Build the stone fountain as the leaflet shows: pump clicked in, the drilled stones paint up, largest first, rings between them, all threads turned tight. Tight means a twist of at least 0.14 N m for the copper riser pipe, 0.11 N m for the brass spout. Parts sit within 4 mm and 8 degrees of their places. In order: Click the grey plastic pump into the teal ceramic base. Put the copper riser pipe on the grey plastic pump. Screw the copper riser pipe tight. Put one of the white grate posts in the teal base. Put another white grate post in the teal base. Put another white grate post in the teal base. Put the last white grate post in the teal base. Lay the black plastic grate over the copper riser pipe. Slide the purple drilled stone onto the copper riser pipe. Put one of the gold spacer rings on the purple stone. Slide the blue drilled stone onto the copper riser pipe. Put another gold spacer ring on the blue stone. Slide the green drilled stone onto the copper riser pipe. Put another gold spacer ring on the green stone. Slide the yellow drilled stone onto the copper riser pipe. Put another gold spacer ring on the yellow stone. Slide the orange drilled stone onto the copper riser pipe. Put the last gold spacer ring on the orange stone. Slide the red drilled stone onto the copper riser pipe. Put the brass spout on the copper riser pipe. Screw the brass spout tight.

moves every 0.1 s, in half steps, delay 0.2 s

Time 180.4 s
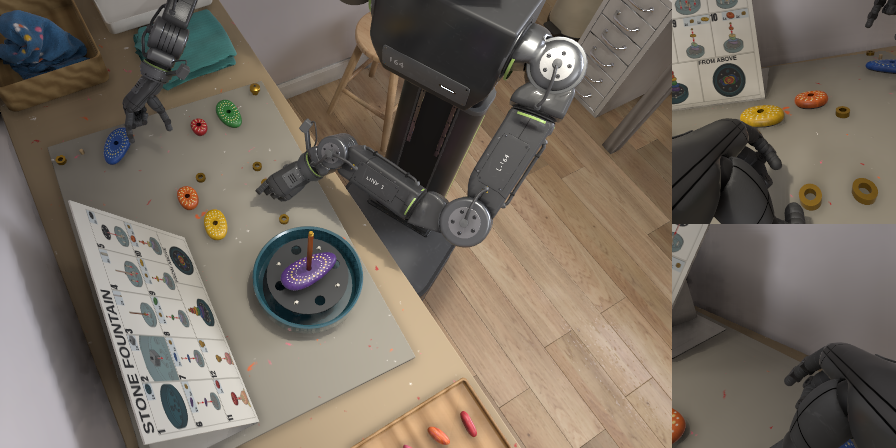C562 R416734426515590460415492448048t513498605i513580605m506537563r492534556l482533550e457666519 L481754410463585538573500569021t514484590i514438591m505463563r492466556l482467551e578714368

L488528514
L485534518
L485536518500498500500
L488532516t500497500i500502500
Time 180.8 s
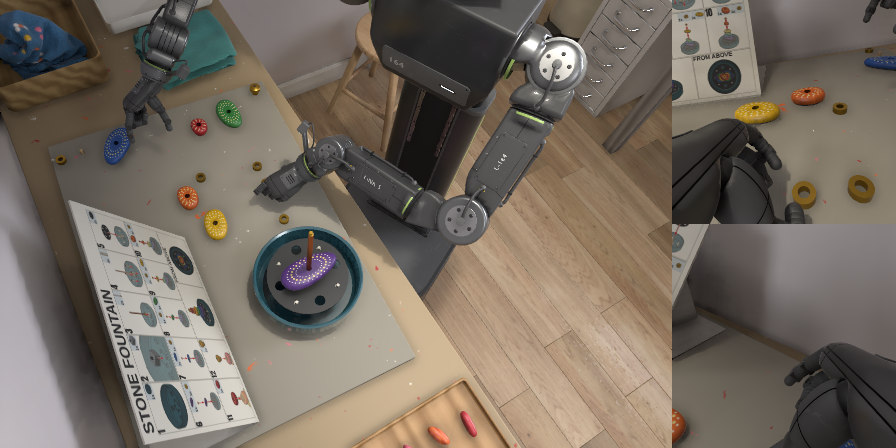C562 R416734426515590460415492448048t513498605i513580605m506537563r492534556l482533550e457666519 L479758412464585539573500569021t514484590i514438591m505463563r492466556l482467551e577716371

L492520511t500495500i500505500
hold
Lt500497500i500504500
L502500500500502500500t500498500i500504500
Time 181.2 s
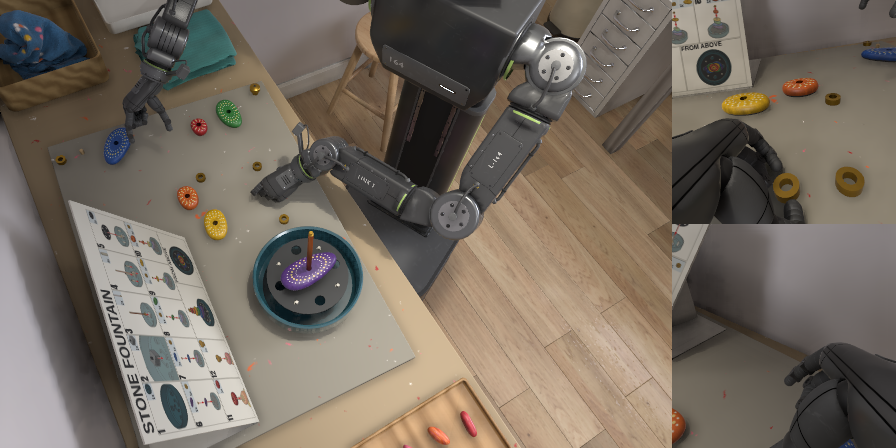C562 R416734426515590460415492448048t513498605i513580605m506537563r492534556l482533550e457666519 L477762414463585538572500569015t514480591i514442591m505463563r492466556l482467551e575718374

Lt500498500i500504500
Lt501498500i501504500
Lt501497500i501505500
Lt500496500i500501500
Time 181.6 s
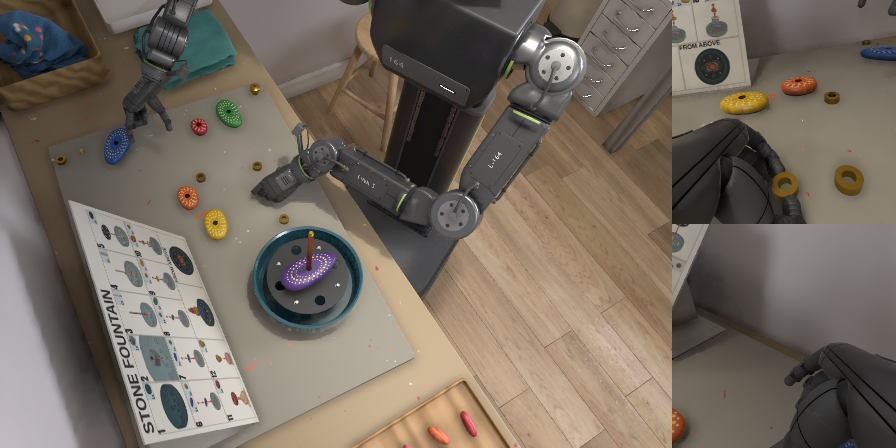C562 R416734426515590460415492448048t513498605i513580605m506537563r492534556l482533550e457666519 L477762414464585539573500569010t514478591i515446591m505463563r492466556l482467551e575718374

Lt500499499i500501499m500500499r500500499l500500499
Lt500497498i500504498m500500498r500500498l500500498
Lt500495497i501507497m500500497r500500497l501500498
Lm500500497l501500498
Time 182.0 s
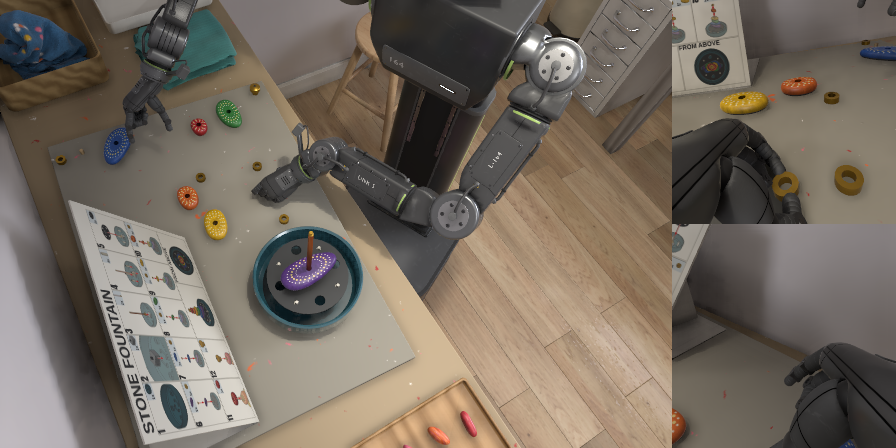C562 R416734426515590460415492448048t513498605i513580605m506537563r492534556l482533550e457666519 L477762414464585539573500569009t514477590i515447591m505463562r492466555l482467550e575718374

Lt500494498i501507497m500500497r500500498l501500498
Lt501494498m500500497r500500498
L504498501r500500498l500500498
Lm500500497r500500498
hold
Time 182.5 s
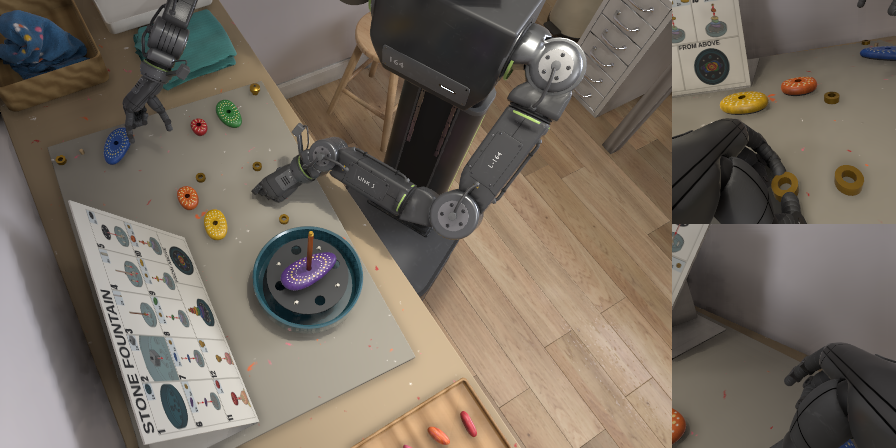C562 R416734426515590460415492448048t513498605i513580605m506537563r492534556l482533550e457666519 L477762414464585539573500569008t514476590i515447591m505463557r492466552l483467547e575718374

Lm500500498r500500498l500499498
Lm500500498r500500498
hold
hold
L504478499m500499499r500499499l500499499e495488489
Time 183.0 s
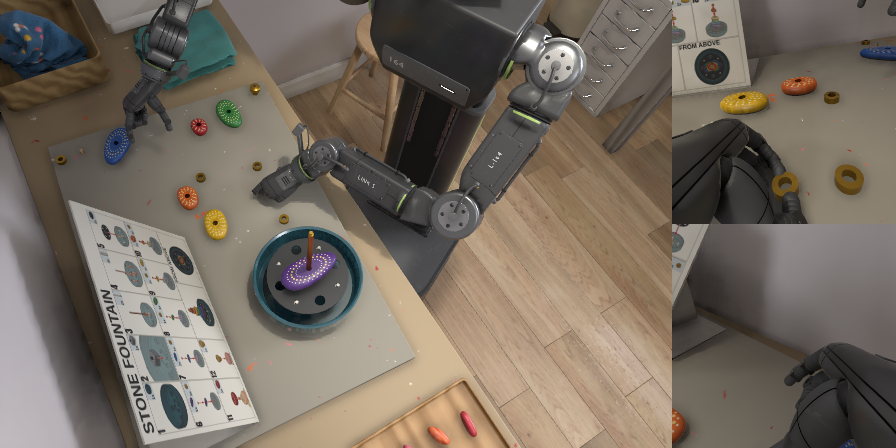C562 R416734426515590460415492448048t513498605i513580605m506537563r492534556l482533550e457666519 L478762414464585539573500569008t515476590i515447591m505463554r492467549l482466544e576718374

L507454493e497480479
L515420478e504466460
L526394461e514452443
L537372439t500494498r499499499e526438429
